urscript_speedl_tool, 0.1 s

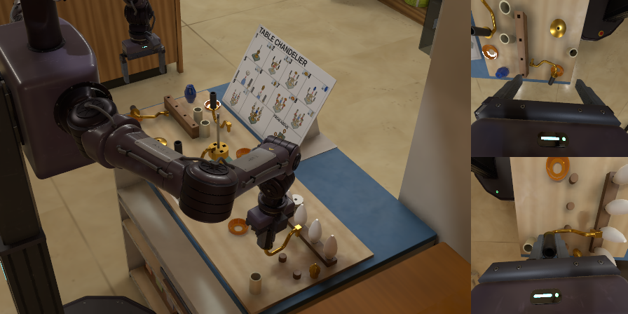R 86 1105 1058, -7 99 8, 79 0 61, 21. L -276 1013 1681, 0 100 0, -86 0 -50, 110. Base. Camera 2022, 1 62 78, 100 -1 0

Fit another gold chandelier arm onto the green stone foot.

speedl(in_tool([0.188, 0.086, -0.117, 0.18, -0.03, -1.32]), a=5) # right
rq_move(255) # right
speedl(in_tool([-0.003, 0.001, 0.001, 0.00, 0.00, 0.00]), a=5) # left
rq_move(0) # left
set_base([0.000, 0.000, 0.00])
